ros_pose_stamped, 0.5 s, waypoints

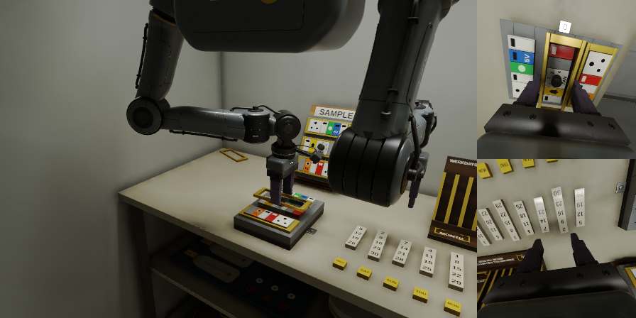R 241 -240 133, 0 -1 -100, 0 100 -1, 55. L 174 43 83, 0 0 -100, -100 0 0, 58. Base. Camera -553 -328 500, 76 55 -35, 58 -81 -1
right_pose: {position: {x: 0.2409, y: -0.2405, z: 0.1326}, orientation: {x: -0.002, y: 1.000, z: -0.004, w: 0.002}}
right_gripper: {position: 0.0547}
left_pose: {position: {x: 0.1739, y: 0.0428, z: 0.0833}, orientation: {x: -0.706, y: 0.709, z: 0.000, w: 0.000}}
left_gripper: {position: 0.0577}
base: {forward: 0.0000, left: 0.0000, turn_left: 0.000}

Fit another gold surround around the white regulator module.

right_pose: {position: {x: 0.2410, y: -0.2403, z: 0.1326}, orientation: {x: -0.002, y: 1.000, z: -0.004, w: 0.002}}
left_pose: {position: {x: 0.1739, y: 0.0428, z: 0.0753}, orientation: {x: -0.706, y: 0.708, z: 0.000, w: -0.001}}
left_gripper: {position: 0.0477}
base: {forward: -0.0002, left: -0.0001, turn_left: 0.000}
